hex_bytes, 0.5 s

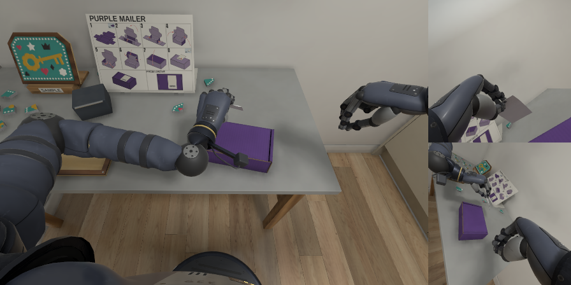R 304 343 299, -14 98 13, -66 -19 73, 0, tips 15 42 124, 24 50 125, 6 50 125, -10 42 61, -22 40 55. L 39 394 421, 27 58 77, -19 81 -55, 0, tips 14 -41 123, 24 -51 125, 6 -51 125, -10 -43 56, -22 -42 51. Base. Camera 602, 0 81 58, 100 0 0

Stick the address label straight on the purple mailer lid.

7DFB8ACE37888B3681FFF800800800800800800800800800800800800800800800B1EA448B88B16B06E4FFF800800800800800800800800800800800800800800800800800800
